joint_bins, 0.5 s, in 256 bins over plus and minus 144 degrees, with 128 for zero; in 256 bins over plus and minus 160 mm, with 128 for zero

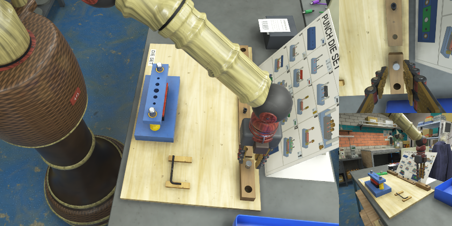R joints 6 54 29 46 0 51 74, 794 -74 968, 1 0 -100, 98 18 1, 34. Torso joints 424. Base. Camera 713 -472 1774, -19 51 -84, 96 28 -5

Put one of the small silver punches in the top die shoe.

128 128 128 128 128 128 128 65 128 128 128 128
